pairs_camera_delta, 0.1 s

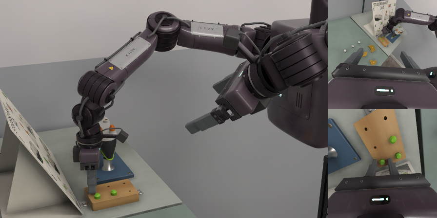R -193 207 1282, 0 94 33, 8 33 -94, 32. L 80 -5 861, -59 33 74, 47 -61 64, 110. Base. Camera 656, -1 -94 -33

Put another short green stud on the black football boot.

R: position x=+0 y=+0 z=+0 rotation rx=+0.0 ry=+0.0 rz=+0.0 grip=-32 | L: rotation rx=-0.1 ry=+0.0 rz=+0.0 | base forward=+0 left=+0 turn_left=+0.0
